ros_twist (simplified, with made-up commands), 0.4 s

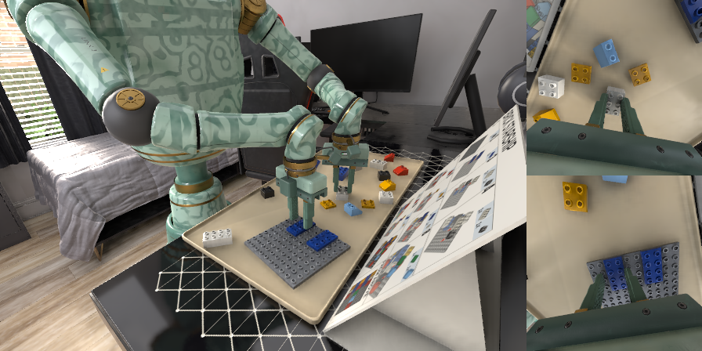R 412 52 34, -1 0 -100, 99 -11 -1, 35. L 405 240 36, 0 0 -100, -87 -49 0, 24. Base. Camera 730 -321 372, -69 59 -42, 67 74 -7

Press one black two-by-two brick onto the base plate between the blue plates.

right_twist: {linear: {x: -0.131, y: 0.042, z: 0.050}, angular: {x: -0.01, y: 0.01, z: -0.18}}
right_gripper: {position: 0.047}
left_twist: {linear: {x: 0.001, y: -0.004, z: 0.022}, angular: {x: 0.00, y: 0.00, z: 0.00}}
left_gripper: {position: 0.001}
cmd_vel: {linear: {x: 0.000, y: 0.000}, angular: {z: 0.000}}
